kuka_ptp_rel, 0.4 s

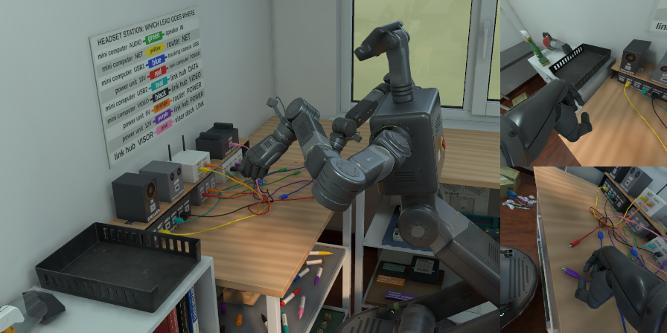R joints 105 79 -126 134 -107 30 -170, 325 -202 12, -13 12 -98, 65 76 0, 7, tips 18 31 107, 18 63 108, 6 43 74, -10 40 66, -21 39 59. L joints 139 81 -102 140 -109 100 -61, 400 335 268, 35 -22 -91, -53 -85 0, 7, tips 17 -31 107, 18 -62 108, 6 -43 74, -10 -40 66, -22 -39 60. Torso joints 192. Base. Camera -173 1712 907, 36 -85 -38, -93 -37 -6

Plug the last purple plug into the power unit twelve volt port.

R: PTP_REL {A1 -2.58, A2 -1.17, A3 -0.38, A4 -0.67, A5 -4.20, A6 -1.97, A7 2.72}
R: GRIP(6.9)
